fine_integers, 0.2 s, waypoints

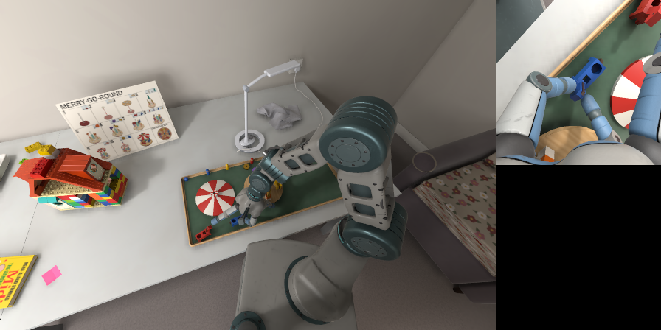R 275 224 799, -12 22 -97, 88 48 0, 17, tips 0 -18 158, 124 0 138, 0 18 157, -124 0 138. Base. Head 8 55. Camera 11 173 1525, 57 8 -82, 14 -99 0
27504,22360,79913,-14884,-25173,-1873,1690,0,-1765,15753,12372,0,13843,0,1826,15719,-12378,0,13837,0,0,0,1402,9603

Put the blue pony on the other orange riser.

27501,22353,79958,-14884,-25172,-1877,843,0,-1338,15745,12381,0,13867,0,1469,15717,-12403,0,13808,0,2,0,1399,9602
